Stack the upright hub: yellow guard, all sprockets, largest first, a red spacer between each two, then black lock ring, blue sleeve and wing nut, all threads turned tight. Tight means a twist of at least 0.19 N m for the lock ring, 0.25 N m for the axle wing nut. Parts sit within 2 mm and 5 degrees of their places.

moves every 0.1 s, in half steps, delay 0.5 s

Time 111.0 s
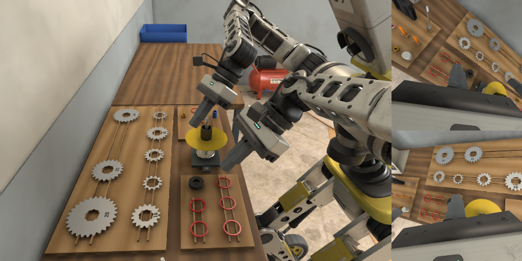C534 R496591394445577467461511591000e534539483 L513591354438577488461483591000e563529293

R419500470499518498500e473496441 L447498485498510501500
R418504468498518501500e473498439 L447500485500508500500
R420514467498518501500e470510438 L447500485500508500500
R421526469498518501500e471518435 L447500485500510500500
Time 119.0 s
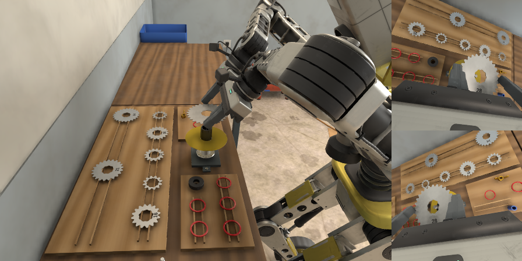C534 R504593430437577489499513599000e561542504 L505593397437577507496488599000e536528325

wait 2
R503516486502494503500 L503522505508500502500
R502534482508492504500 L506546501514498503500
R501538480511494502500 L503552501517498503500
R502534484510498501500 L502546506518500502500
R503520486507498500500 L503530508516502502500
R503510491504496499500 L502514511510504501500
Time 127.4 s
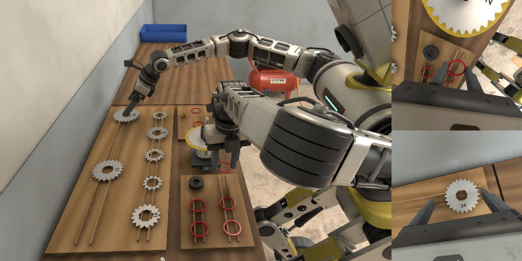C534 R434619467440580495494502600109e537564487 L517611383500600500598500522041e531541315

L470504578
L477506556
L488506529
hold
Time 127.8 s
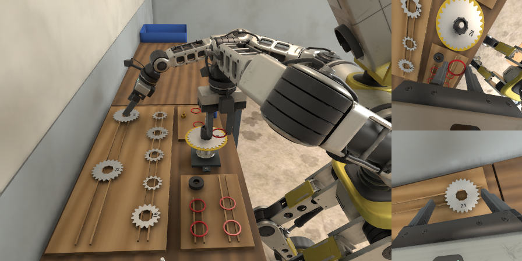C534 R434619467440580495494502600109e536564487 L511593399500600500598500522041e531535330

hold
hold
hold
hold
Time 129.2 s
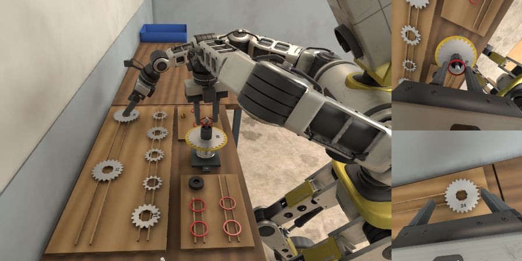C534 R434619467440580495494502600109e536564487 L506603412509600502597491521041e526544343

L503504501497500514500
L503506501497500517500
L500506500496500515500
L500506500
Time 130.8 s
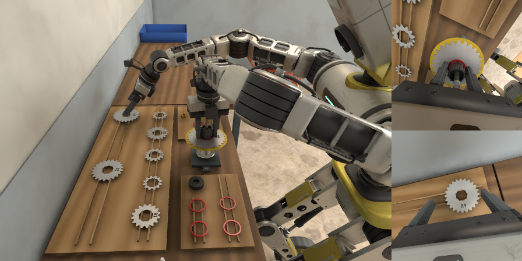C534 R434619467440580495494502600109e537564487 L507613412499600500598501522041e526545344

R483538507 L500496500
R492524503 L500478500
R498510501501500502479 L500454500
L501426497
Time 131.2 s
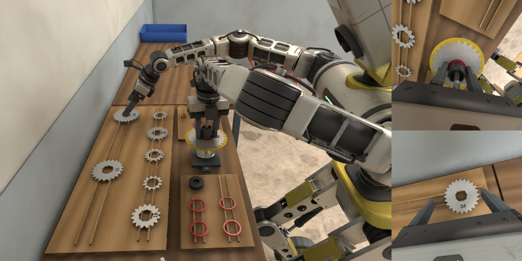C534 R432622468440580496495501600109e534567484 L507613412499600500598501522055e526545344

L501412490
L507430457e515462458
L517458421e515468422
L520482400e516482402
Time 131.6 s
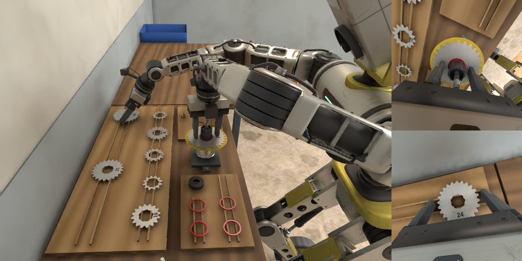C534 R429629469440580498496500600098e533571481 L507608412499600500598501522055e527543343

R500496500 L521496395499500498500e519494398
R502476499 L522508393e522504396
R504452495e504464507 L521516395e526512398
R524432482 L520530397e531520402
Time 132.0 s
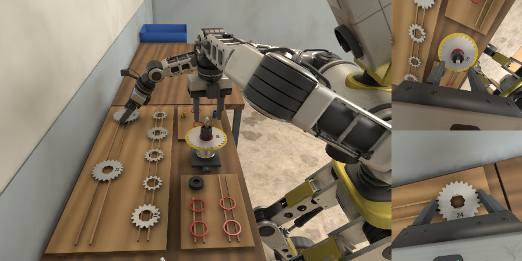C534 R429629469439580498496500600098e533571481 L508594405499600500598501522055e530536333

R544426465 L521542402e534528410
R564438452 L519554410e534536417
R576456442 L517564414499500498500e534542424
R581464438499500498500 L516566417e537544429
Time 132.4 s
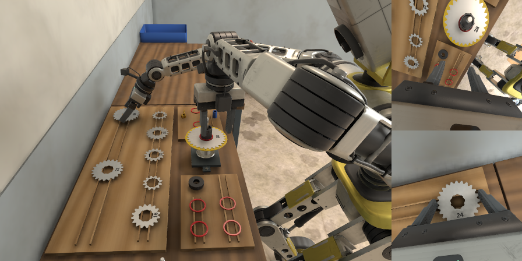C534 R430625469439579498496500600098e533568482 L513594382499600500598501522055e535536310

R583464437 L515562422e540542434
R583464437 L514550438e534534453
R582466435 L510536457
R583466437 L504518478
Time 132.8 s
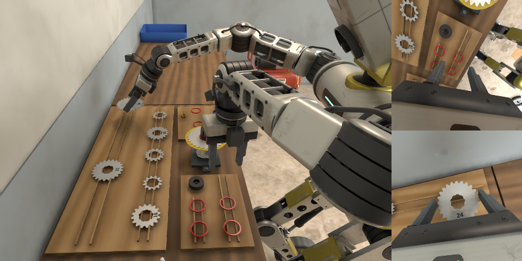C534 R443610459439579498496499600098e541554490 L517606359500600500598500522055e543544291

R582464435
R582464435
R582466435e510462483
R584470434e509458477
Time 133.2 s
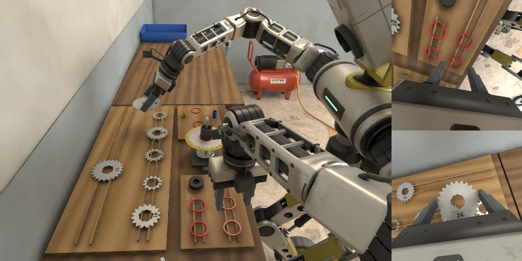C534 R459603447439579498496500600098e548545494 L520616346500600500598500522055e551552280

R585478433e503462472
R584492434e497468466
R580502437e492472460
R565504447e492476462
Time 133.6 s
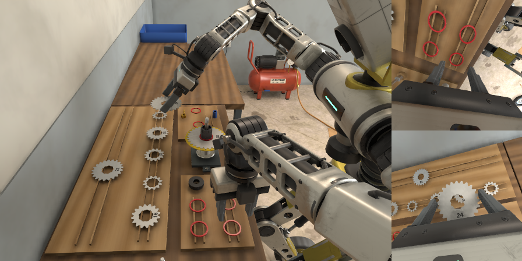C534 R480594431439579498496500600098e551538492 L520618344500600500598500522055e551552280

R549506462
R525504481
hold
hold
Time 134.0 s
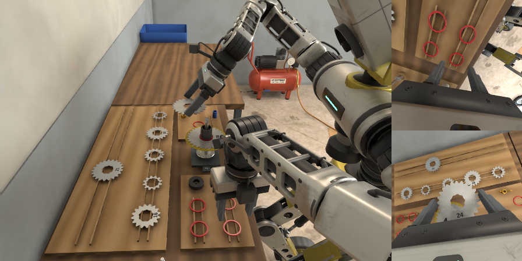C534 R498592417439579498496500600098e551530485 L520618344500600500598500522055e551552280

hold
hold
hold
hold
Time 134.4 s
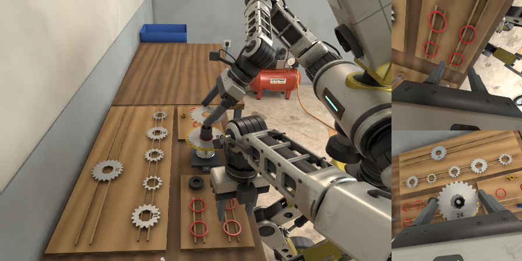C534 R505593412440580498496500600098e550528481 L520618344500600500598500522055e551552280

hold
R502518499506500501500
R502538499511500502500
R501544497514500500500
R501540497514500500500
R501526497513500501500
R500514500507500500500
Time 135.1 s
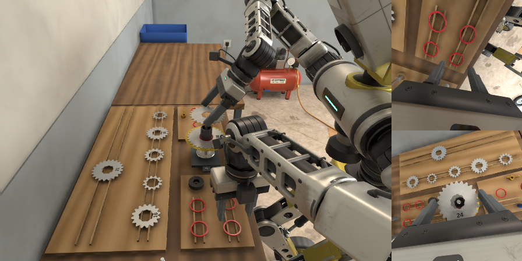C534 R505594412439580499496498600098e549528480 L520618344500600500598500522055e551552280

R501504504504500499500
R500502507500500500500
R501502504493500500500
R502504503486500500500e509506525
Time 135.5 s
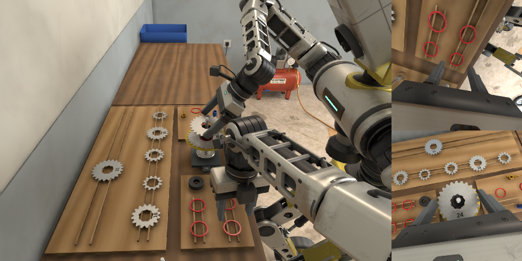C534 R505603411439579508496487599098e544529473 L520618344500600500598500522055e551552280

R501506502483502499500
R503506501484502498500
R502506499491500497500
R502510499
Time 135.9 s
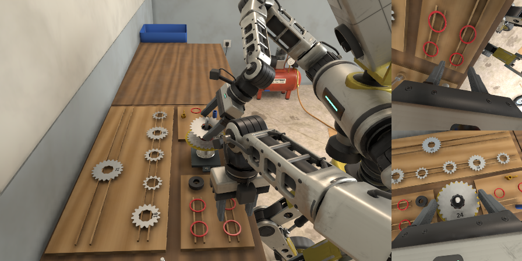C534 R505604412439579505496490599098e544530474 L520618344500600500598500522055e551552280

R502516499
R502522499
R502526499
R502524499
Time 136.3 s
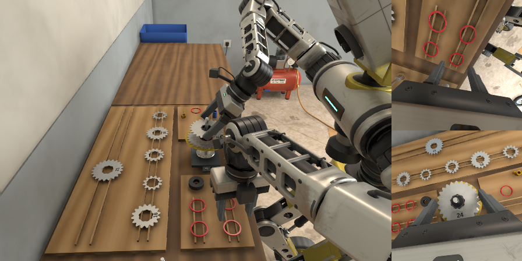C534 R505605412440580498496500600098e545532479 L520618344500600500598500522055e551552280

R502514499
hold
R502500499
hold
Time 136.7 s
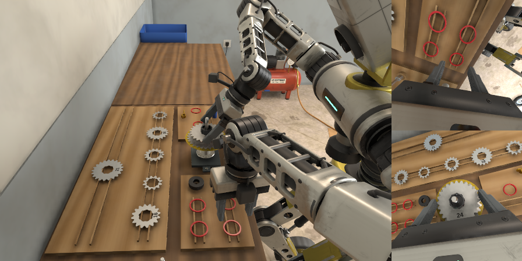C534 R505610412440580498496499600098e543535478 L520618344500600500598500522055e551552280

R502500499500500500512 L500504500
L500524500
L500546500
L500554500
R500496500 L500550500
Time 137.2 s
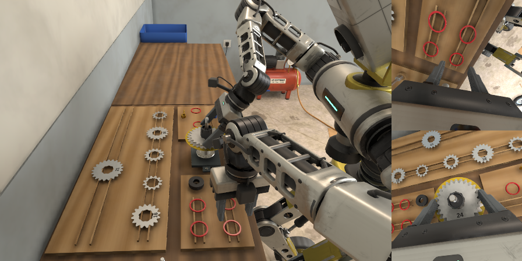C534 R505612412439580498496499600098e542536478 L520618344500600500598500522055e551552280

R500480500 L500530500
R498458501e521476510 L500510500500500500476
R499430503e533466517
R499414506500498500500e540466524
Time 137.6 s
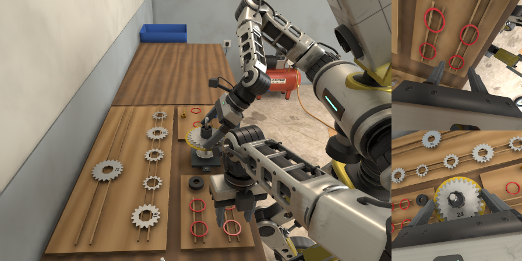C534 R505612412440580498496499600110e542536478 L520626344500600500598500522055e549556280

R492430520504490495500e540482538
R484454537505482489500
R477476552508476487500
R475490560510472486500 L498496501
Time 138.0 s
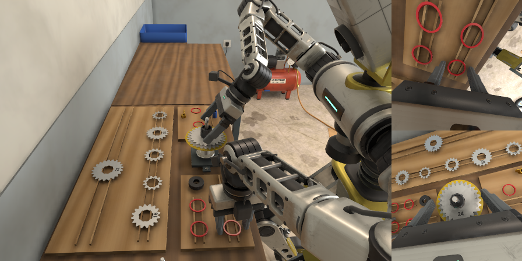C534 R505602412439580498496500600110e546531480 L520630344500600500598500522041e548557280

R475498563512470485500 L498480501
R476498564512470485500 L501460504e506478501
R477498563512470485500 L498438518e498468511
R478500561512470485500 L493426536e486462526
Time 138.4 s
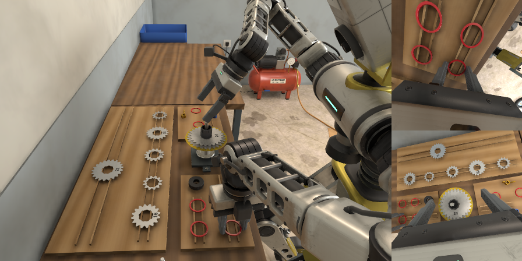C534 R502591420445583494484496599110e554531490 L520630344500600500598500522041e548557280

R477508556512470485500 L487434557e470458544
R479516555512470485491 L485446575e457460562
R479532555512470485500 L484452583e456464571
R481546554510472486500 L483454586e461468572
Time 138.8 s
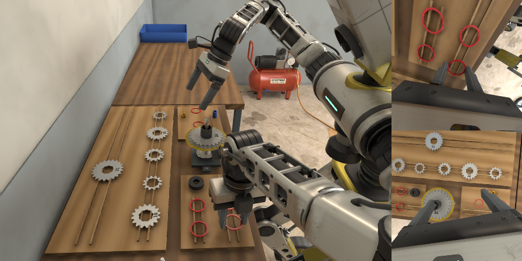C534 R496590435459591489458492590110e559539500 L520619347500600500598500522041e549553281

R485546542508478490500 L483454586e466470576
R490538528507484493500 L483456586e472472577
R494522513 L482456584e477474578
L482458584e481478580
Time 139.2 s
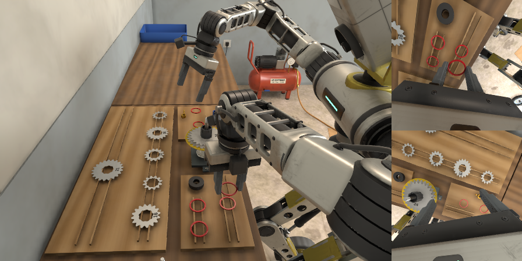C534 R492594446471595489440491579101e559544503 L517608361500600499598500522041e540544294

R500500500500500500500 L482468589e482486584
L482480592e482494589
L482492592e485502589
L482502589e490508586
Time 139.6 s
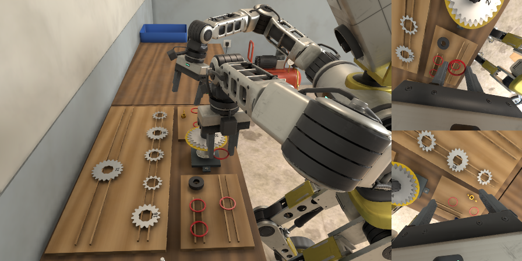C534 R489602453479597490430492571101e557548504 L513598380500600499598500522041e534538312

L486506572e496510570
L490506550e499510549
L494504523e498506523
L497502507e501500504
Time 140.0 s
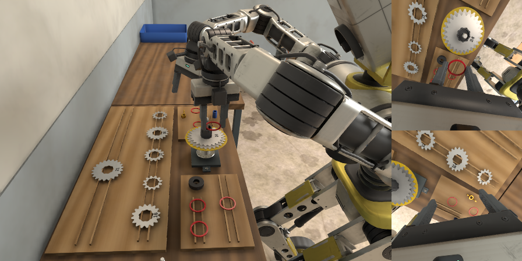C534 R489602453479597490430492571101e557547504 L509593401501600499598499522041e530536332

hold
hold
L501522497501500494500
L499544496502500489500
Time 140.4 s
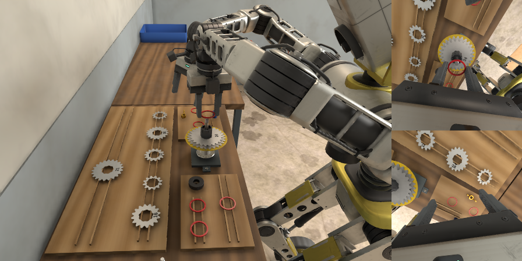C534 R489602453479597490430492571101e557547504 L507594412500600499598500522041e529538344

L496548498503500486500
L496540501503500486500
L500526500502500489500
L500512500502500492500
